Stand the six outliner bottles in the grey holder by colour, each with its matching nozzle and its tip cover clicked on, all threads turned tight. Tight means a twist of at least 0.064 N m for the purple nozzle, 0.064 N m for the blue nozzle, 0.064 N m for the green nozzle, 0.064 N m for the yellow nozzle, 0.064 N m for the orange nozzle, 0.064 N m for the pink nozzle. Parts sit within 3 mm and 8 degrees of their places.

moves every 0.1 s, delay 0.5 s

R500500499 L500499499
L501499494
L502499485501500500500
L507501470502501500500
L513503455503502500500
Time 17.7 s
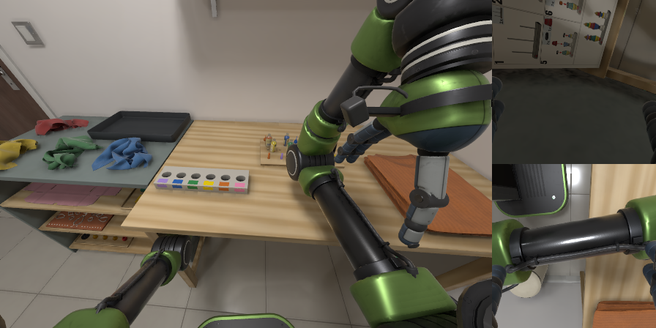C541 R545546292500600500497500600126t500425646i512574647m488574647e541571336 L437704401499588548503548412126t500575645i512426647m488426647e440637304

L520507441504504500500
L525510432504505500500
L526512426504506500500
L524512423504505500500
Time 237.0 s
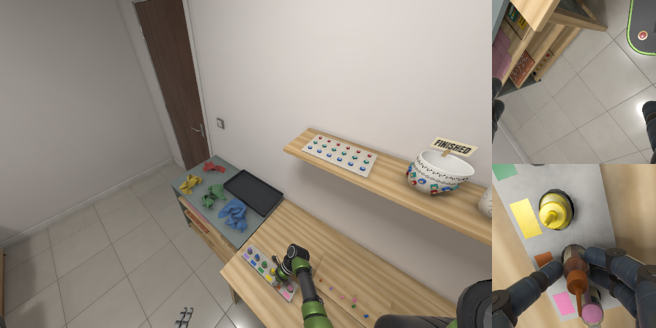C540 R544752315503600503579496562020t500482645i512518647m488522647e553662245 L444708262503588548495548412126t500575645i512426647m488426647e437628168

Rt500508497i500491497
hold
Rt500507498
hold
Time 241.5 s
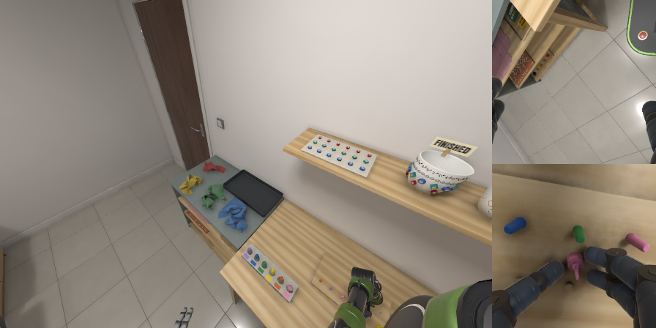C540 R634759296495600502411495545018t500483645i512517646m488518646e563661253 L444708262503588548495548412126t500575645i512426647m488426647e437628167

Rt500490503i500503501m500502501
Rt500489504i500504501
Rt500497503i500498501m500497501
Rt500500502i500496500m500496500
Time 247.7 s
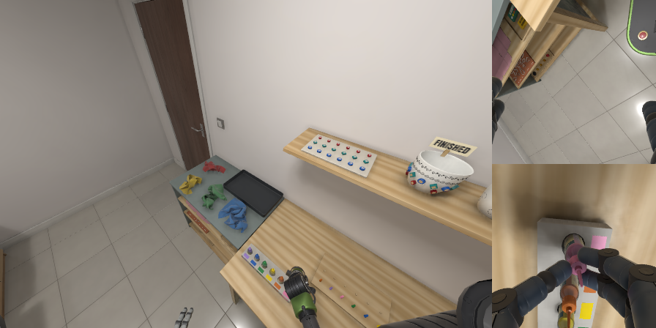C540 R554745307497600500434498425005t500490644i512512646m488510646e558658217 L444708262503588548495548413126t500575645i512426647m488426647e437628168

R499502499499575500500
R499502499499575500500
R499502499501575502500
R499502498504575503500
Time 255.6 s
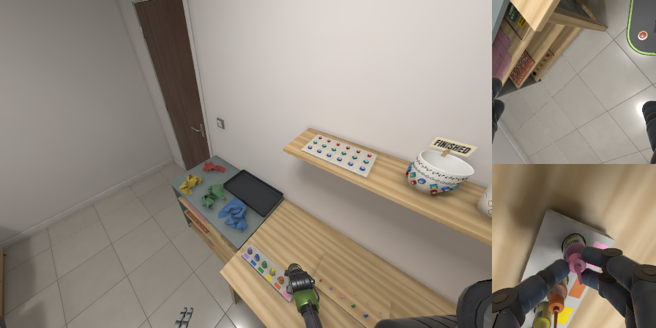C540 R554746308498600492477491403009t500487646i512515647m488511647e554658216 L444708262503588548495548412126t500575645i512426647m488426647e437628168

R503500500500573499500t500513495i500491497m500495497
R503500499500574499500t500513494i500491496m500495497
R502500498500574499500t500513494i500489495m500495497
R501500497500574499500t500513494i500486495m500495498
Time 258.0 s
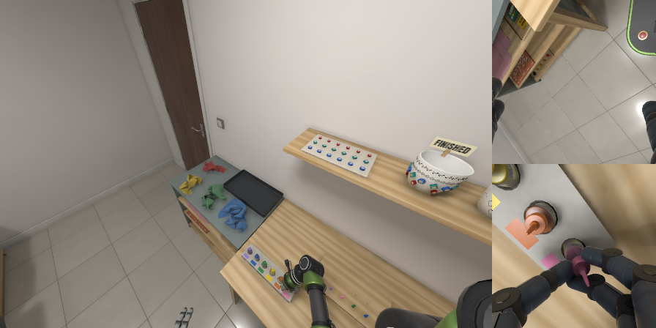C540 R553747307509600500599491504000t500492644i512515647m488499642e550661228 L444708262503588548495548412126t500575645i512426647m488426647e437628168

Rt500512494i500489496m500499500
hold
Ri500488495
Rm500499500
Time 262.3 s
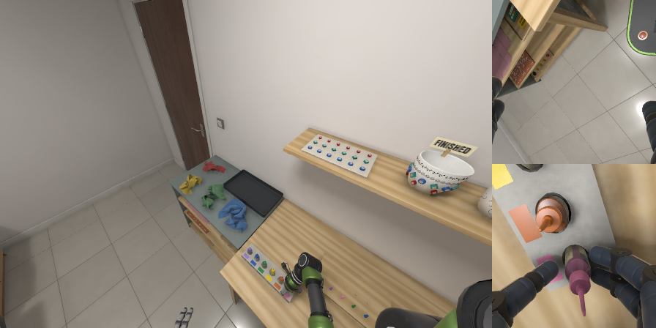C540 R553752307503600502586496551026t500478646i512521646m488521647e551662236 L444708262503588548495548412126t500575645i512426647m488426647e437628168

R501501498500482500500t500509496i500494497m500492497
R501501499500480500500t500514493i500489495m500488496
R501500499500480500500t500512495i500489496m500489497
R501500499500481500500t500509496i500491497m500491497
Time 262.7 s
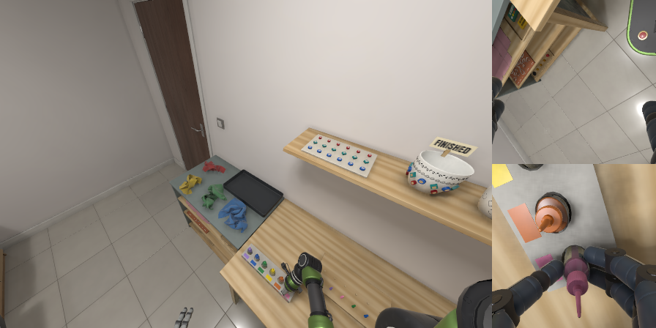C540 R554752307503600502584496553018t500483646i512518647m488518647e551662237 L444708262503588548495548412126t500575645i512426647m488426647e437628168

R500500499500483500500t500509497
hold
hold
hold
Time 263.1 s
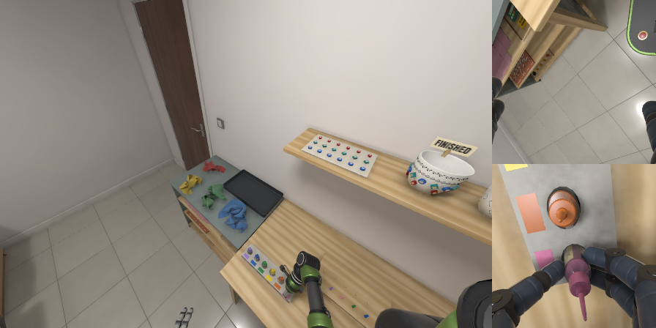C540 R554752306503600503573496568016t500485645i512517646m488518646e552662238 L444708262503588548495548412126t500575645i512426647m488426647e437628168

hold
hold
Rt500505499i500496499m500496499
R500499500t500501500i500499500m500499500
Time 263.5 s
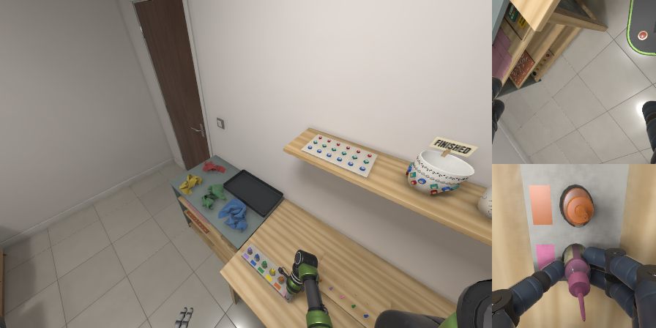C540 R554752306502600504560496580016t500484645i512517646m488517646e552662239 L444708262503588548495548412126t500575645i512426647m488426647e437628168

Rt500499500i500502500m500502500
R500497500t500497500i500503500m500503500
R501488500500499499500t500496500i500504500m500504500
R502476500501500499500i500504500m500504500
R507460499504500498500t500496500i500502500m500502500
R515452499507501498500m500501500
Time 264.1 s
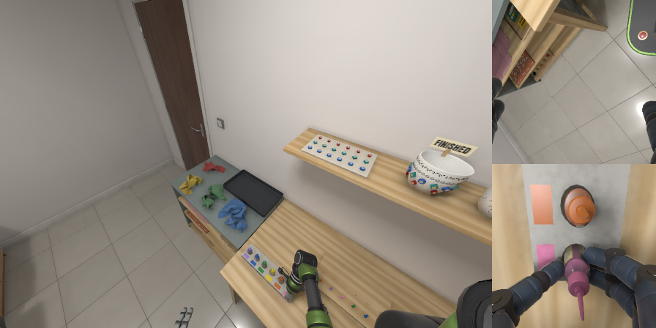C540 R554752306502600504560496580018t500483645i512518646m488518647e552662240 L444708262503588548495548412126t500575645i512426647m488426647e437628168

R535465499507502498500
R556486499505503497500t500498500
R572506500502503497500t500499500i500501500
R579516501500503497500
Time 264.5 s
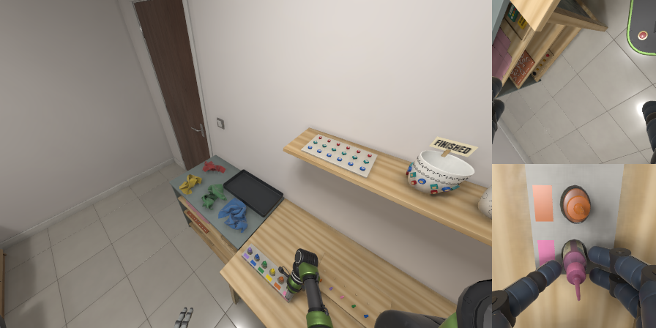C540 R555746306503600505560494580027t500479646i512522646m488522647e552662236 L444708262503588548495548412126t500575645i512426647m488426647e437628167

R581520501497503499500
R581521501496503500500
R577520500496503500500
R571519500
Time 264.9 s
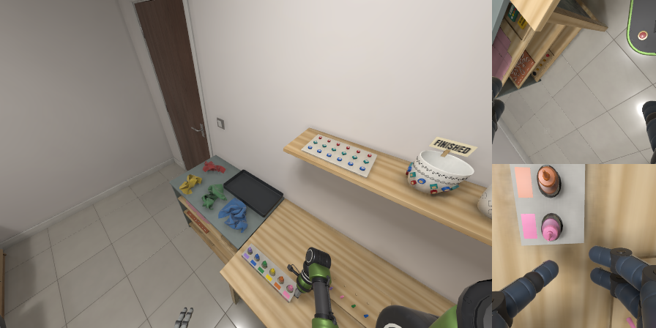C540 R566738306505599511561488578029t500476646i512522646m488522647e550662233 L444708262503588548495548413126t500575645i512426647m488426647e437628168

R557517499499502499500
R541515499
R524510499
R512505500
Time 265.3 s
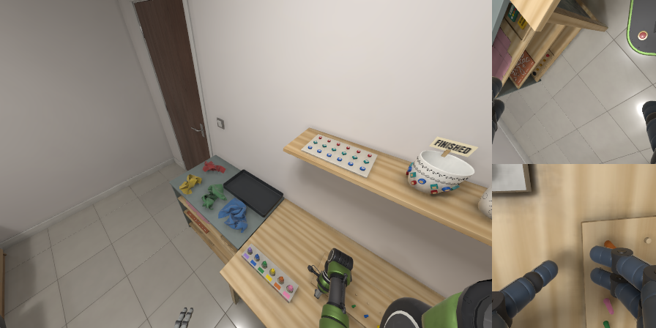C540 R591744306506599509564490577030t500476646i512523646m488522647e553662243 L444708262503588548495548412126t500575645i512426647m488426647e437628167

hold
hold
hold
R500506500t500504500i500496500m500496500
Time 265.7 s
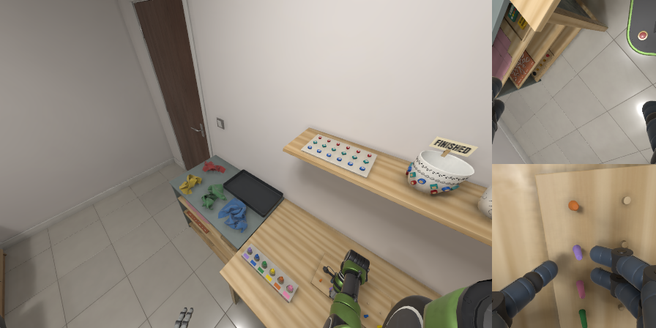C540 R608750306506600508565491575030t500476646i512523646m488522647e562661254 L444708262503588548495548412126t500575645i512426647m488426647e437628167

R500513500t500505500i500495500m500495500
R499516500t500505500m500495500
R499515500t500504500i500495500m500496500
R499512500t500504499i500497499m500497499
R500510500t500501500i500498500m500499500
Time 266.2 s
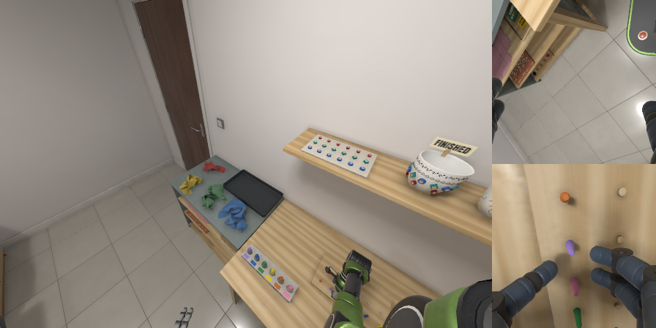C540 R610751306506600507565490575030t500476646i512523646m488522647e564661256 L444708262503588548495548412126t500575645i512426647m488426647e437628168

hold
hold
R499501499
hold
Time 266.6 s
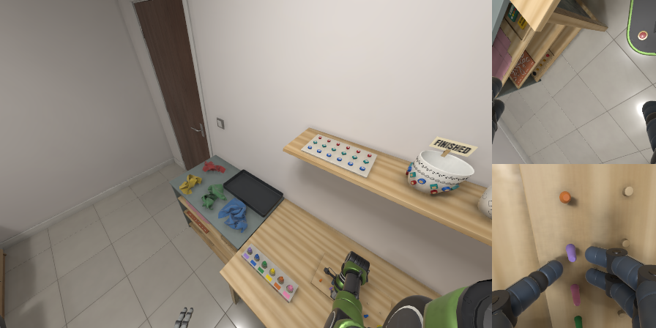C540 R610755306506600507565490575018t500482645i512517646m488517647e566660258 L444708262503588548495548412126t500575645i512426647m488426647e437628167

hold
hold
hold
hold
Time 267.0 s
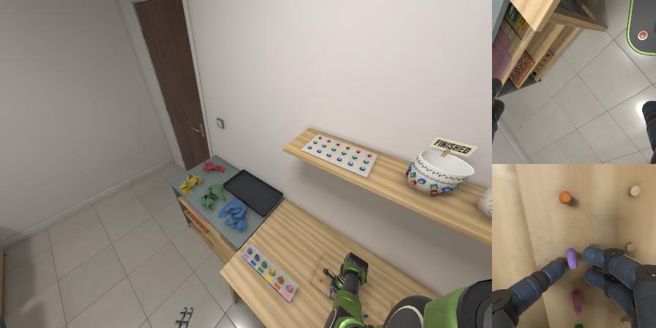C540 R610757306506600507565490575017t500483645i512516646m488517647e566660259 L444708262503588548495548412126t500575645i512426647m488426647e437628168

hold
Rt500505500i500495500m500495500
hold
Rt500505500i500495500m500495500
Rt500505500i500495500m500495500
Rt500505500i500495500m500495500
Rt500505500i500495500m500495500
Rt500500499i500500499m500495500
Rt500503498i500497498m500498499
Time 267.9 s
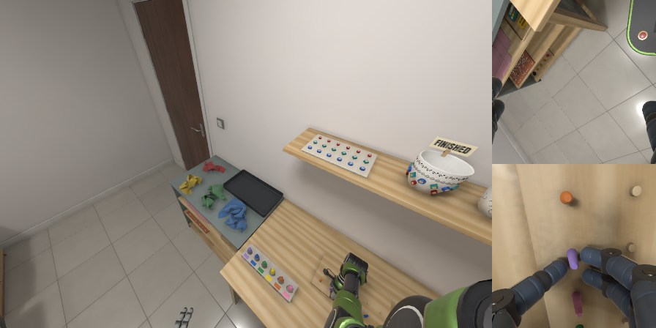C540 R610758306506600507565490575011t500486646i512513647m488513647e566660259 L444708262503588548495548412126t500575645i512426647m488426647e437628168

Rt500506497i500494497m500497498
Rt500507497i500493498m500497498
hold
Ri500493497
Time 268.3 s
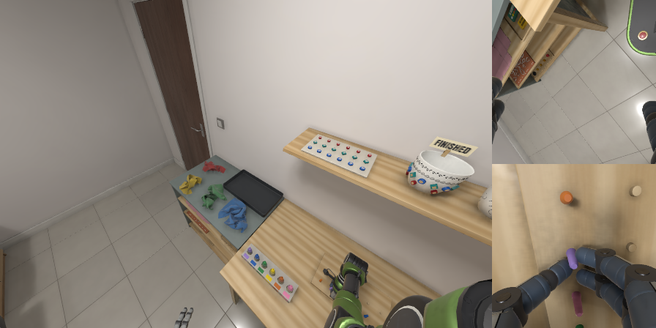C540 R610757306506600507565490575001t500491646i512510647m488507647e566660259 L444708262503588548495548412126t500575645i512426647m488426647e437628168

Ri500492497
hold
R499495500
R499489500
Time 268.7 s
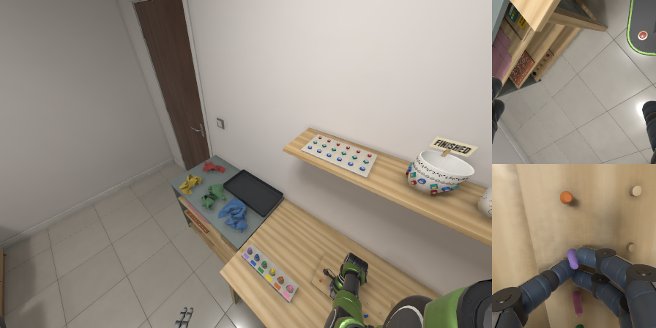C540 R610758306506600507565490575000t500492645i512510647m488504645e566660259 L444708262503588548495548412126t500575645i512426647m488426647e437628168

R492482502
R479477508
R460475516
R441476524
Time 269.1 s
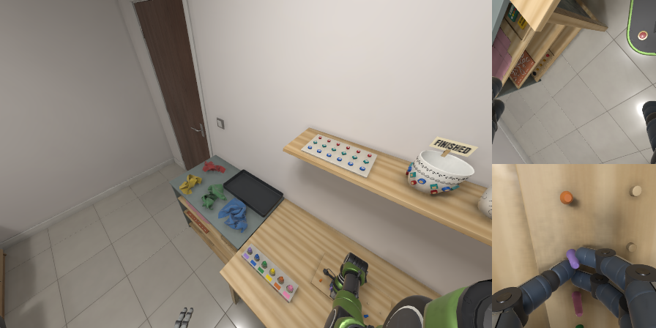C540 R610758306506600507565490575000t500492644i512510647m488504645e566660259 L444708262503588548495548412126t500575645i512426647m488426647e437628168

R427478530
R419481533
R415483534
R414485535
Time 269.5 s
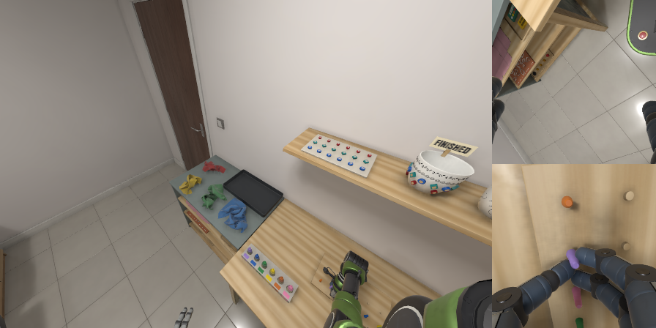C540 R606752307507600507565490575000t500492644i512510647m488504645e562661255 L444708262503588548495548412126t500575645i512426647m488426647e437628168

R413485535
R413486535
R413485535
R413485535
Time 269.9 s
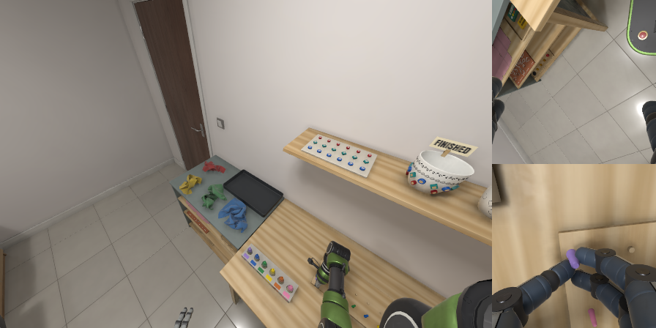C540 R588746316507599507565490575000t500492644i512510647m488504645e557662253 L444708262503588548495548412126t500575645i512426647m488426647e437628168

R413486535
R413486536
R415487535t500504499i500491496
R418487534
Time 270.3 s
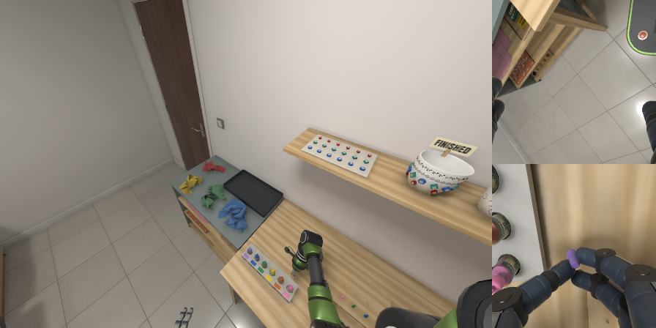C540 R561741327508599507565490575000t500492644i512510647m488504645e554662254 L444708262503588548495548412126t500575645i512426647m488426647e437628168

R428490529
R443493523
R461497516
hold
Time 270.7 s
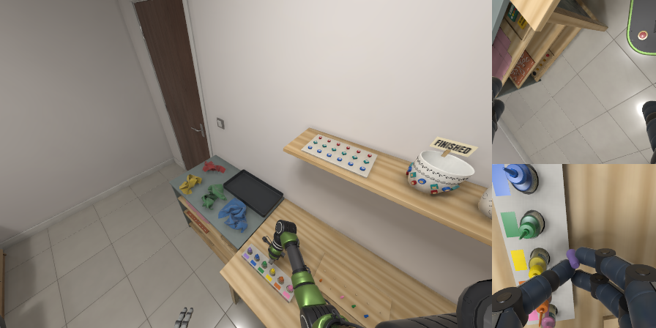C540 R534737338508599507565490575000t500492644i512510647m488504645e551660264 L444708262503588548495548412126t500575645i512426647m488426647e437628167

R491499503
hold
R500499500500500501500
hold
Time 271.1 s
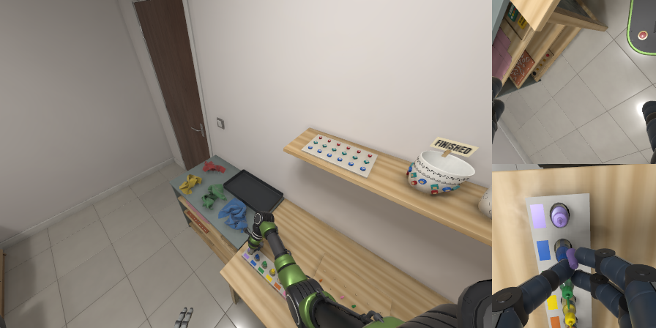C540 R509734349507599507565490575000t500492645i512509646m488504645e541655279 L444708262503588548495548412126t500575645i512426647m488426647e437628167

hold
hold
hold
hold
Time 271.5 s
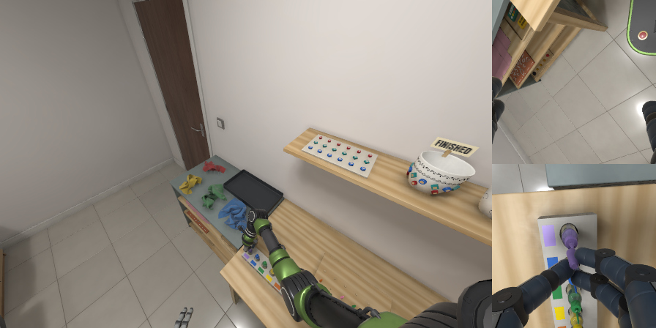C540 R506733350507600507565490575000t500492645i512509646m488504645e540654281 L444708262503588548495548412126t500575645i512426647m488426647e437628167

hold
R502499499
hold
R501500499
hold
